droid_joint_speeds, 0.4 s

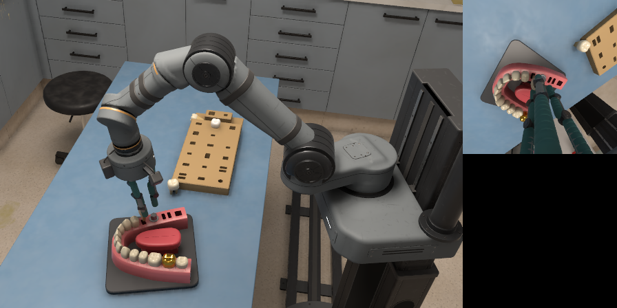R joints -16 30 41 94 -22 60 -15, 564 -69 960, -13 -5 -99, -18 -98 7, 28. Torso joints 823. Base. Camera 505 818 1869, -13 -76 -64, -99 12 5

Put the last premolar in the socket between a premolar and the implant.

[0.02, -0.02, 0.04, -0.03, 0.01, 0.00, -0.06, 0.81, 0.000, 0.000, 0.000, 0.000]
